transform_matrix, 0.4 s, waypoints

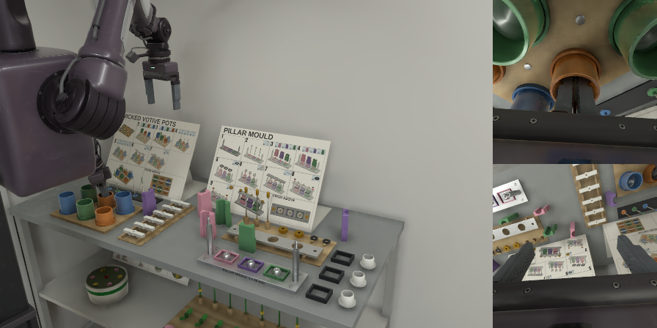R 471 85 421, 0 0 -100, 0 100 0, 110. L 403 380 38, 18 -12 -98, 55 83 0, 6. Base. Camera -325 -970 729, 69 63 -37, 67 -75 -3
right matrix: -1.000 -0.001 -0.001 0.471 -0.001 1.000 -0.003 0.085 0.001 -0.003 -1.000 0.421; gripper: 0.110
left matrix: -0.813 0.552 0.184 0.403 0.539 0.834 -0.120 0.380 -0.220 0.002 -0.976 0.038; gripper: 0.006
base: 0.000 0.000 0.000

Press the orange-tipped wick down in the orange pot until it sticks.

right matrix: -1.000 -0.001 -0.001 0.472 -0.001 1.000 -0.003 0.085 0.001 -0.003 -1.000 0.421
left matrix: -0.814 0.552 0.183 0.404 0.539 0.834 -0.120 0.380 -0.219 0.001 -0.976 0.034; gripper: 0.008
